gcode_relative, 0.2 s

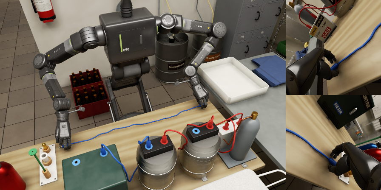R 326 -481 17, 9 -24 -97, 100 -1 9, 30, tips 14 24 124, 24 69 125, 7 69 125, -10 40 66, -22 39 59. L 322 346 19, 13 25 -96, -99 0 -14, 29, tips 14 -24 125, 24 -69 125, 6 -69 125, -10 -40 66, -21 -39 60. Base. Camera 1150 -304 1002, -71 23 -67, 34 94 -3

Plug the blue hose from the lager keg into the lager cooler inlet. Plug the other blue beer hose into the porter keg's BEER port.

T1 G91 G1 X0.0 Y0.0 Z0.0 A0.0 B0.0 C0.0 S29.1
T1 M100 (thumb) 0.3 0.9 0.9
T2 G91 G1 X-0.5 Y0.4 Z-0.6 A0.0 B0.0 C0.0 S28.9
